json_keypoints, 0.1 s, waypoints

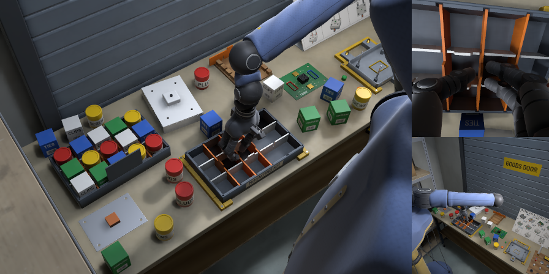R 491 -347 68, 3 5 -100, 37 93 6, 15, tips 0 -19 177, 15 18 178, -15 18 178. Base. Camera 125 452 1268, 32 -52 -79, -85 -52 0
{"arm": {"points": [487.1, -353.0, 187.5, 484.6, -362.8, 66.7, 497.4, -330.7, 68.8], "thumb": [0.0, -19.2, 176.7], "index": [15.2, 18.0, 177.8], "middle": [-15.2, 17.9, 177.8]}, "base": [0.0, 0.0, 0.000]}

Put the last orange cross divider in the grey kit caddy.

{"arm": {"points": [492.5, -358.9, 217.1, 491.3, -364.8, 96.6, 498.7, -341.0, 98.0], "thumb": [0.0, -12.2, 174.7], "index": [15.2, 13.0, 176.8], "middle": [-15.2, 12.9, 176.8]}}
